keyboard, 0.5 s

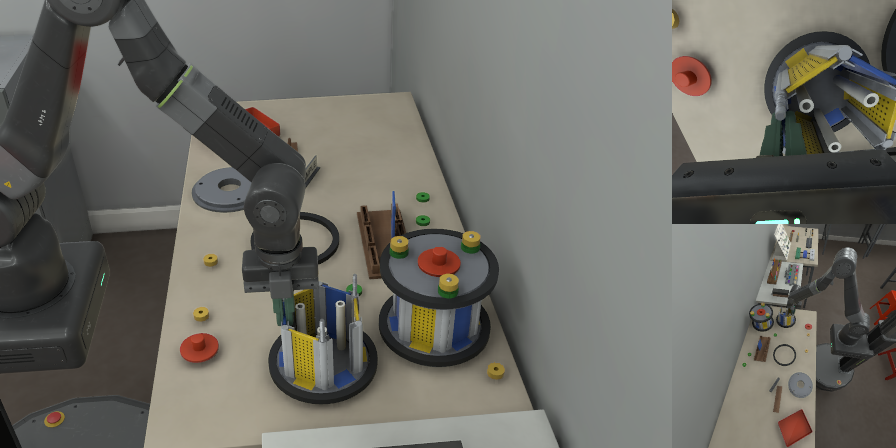R -97 789 836, 0 100 0, 100 0 6, 3. Base. Camera 903, -1 59 81, 100 2 0

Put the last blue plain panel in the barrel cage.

> f2 z10
